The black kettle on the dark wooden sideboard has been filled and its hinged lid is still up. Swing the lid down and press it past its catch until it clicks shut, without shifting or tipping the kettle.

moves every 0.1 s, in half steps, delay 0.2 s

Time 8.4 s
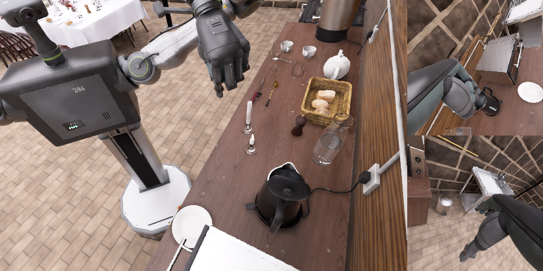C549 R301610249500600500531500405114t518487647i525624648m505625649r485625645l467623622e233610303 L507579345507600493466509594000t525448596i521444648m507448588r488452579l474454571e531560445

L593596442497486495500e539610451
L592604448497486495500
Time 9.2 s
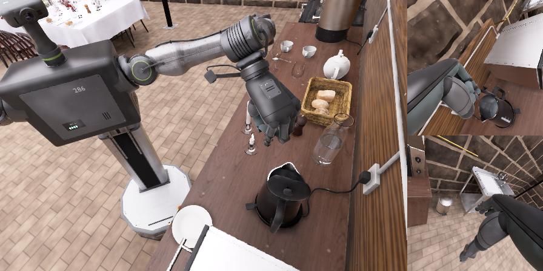C549 R301610249500600500531500405114t518487647i525624648m505625649r485625645l467623622e233610303 L532605329510599492455512588000t525448596i521444648m507448588r488452579l474454571e539584435

hold
hold
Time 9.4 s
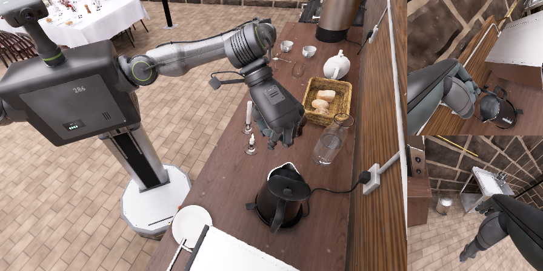C549 R301610249500600500531500405114t518487647i525624648m505625649r485625645l467623622e233610303 L534607329511599492454512588000t525448596i521444648m507448588r488452579l474454571e539586435

L500502502
L505524488498500500500
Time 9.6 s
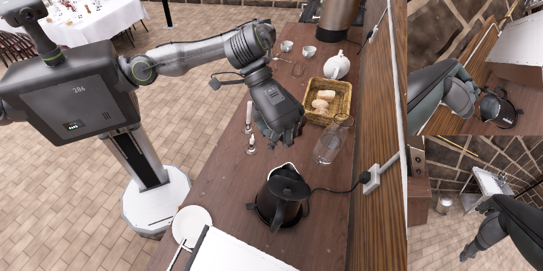C549 R301610249500600500531500405114t518487647i525624648m505625649r485625645l467623622e233610303 L534607329511599492454512588000t525448596i521444648m507448588r488452579l474454571e539586434

L512550472497500503500
L515576453493502506500
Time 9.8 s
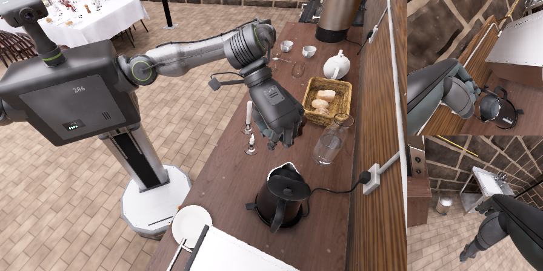C549 R301610249500600500531500405114t518487647i525624648m505625649r485625645l467623622e233610303 L534607329512599492454512588000t525448596i521444648m507448588r488452579l474454571e539586434

L515588436491502506500
L510588425487504507500
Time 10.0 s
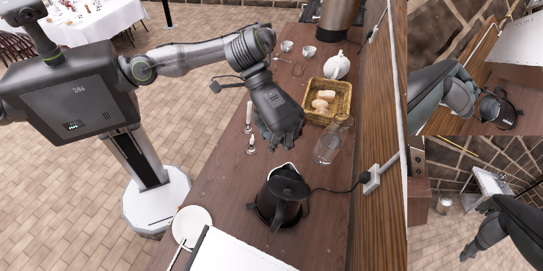C549 R301610249500600500531500405114t518487647i525624648m505625649r485625645l467623622e233610303 L535612326511599491454513588000t525448596i521444648m507448588r488452579l474454571e540595430

L504584425485504506500
L503576446487502505500
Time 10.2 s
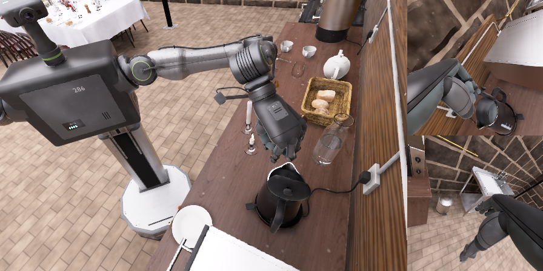C549 R301610249500600500531500405114t518487647i525624648m505625649r485625645l467623622e233610303 L536617322509599490454514588000t525448596i521444648m507448588r488452579l474454571e540600428

L509570477
L516552513496498499500
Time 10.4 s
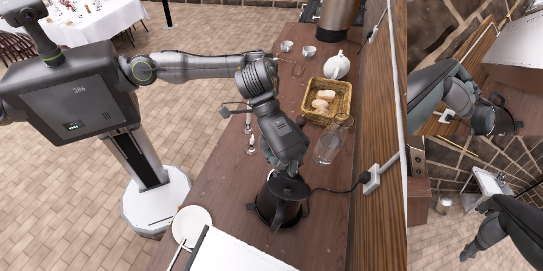C549 R301610249500600500531500405114t518487647i525624648m505625649r485625645l467623622e233610303 L537624316507599486455516588000t525448596i521444648m507448588r488452579l474454571e540611423

L520536538499496496500
L522518556503496495500
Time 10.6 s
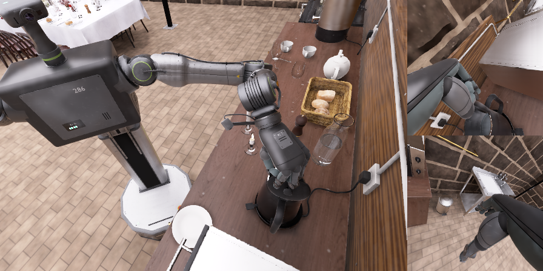C549 R301610249500600500531500405114t518487647i525624648m505625649r485625645l467623622e233610303 L537630312506598483455517587000t525448596i521444648m507448588r488452579l474454571e539618421

L524510564505496495500
L526512570507496496500
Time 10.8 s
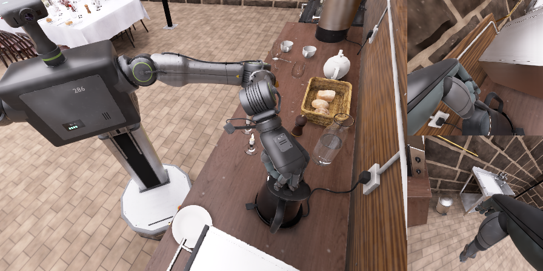C549 R301610249500600500531500405114t518487647i525624648m505625649r485625645l467623622e232609303 L539634315507598483454518587000t525448596i521444648m507448588r488452579l474454571e539616428

L526520570507494496500
L523534568510494498500
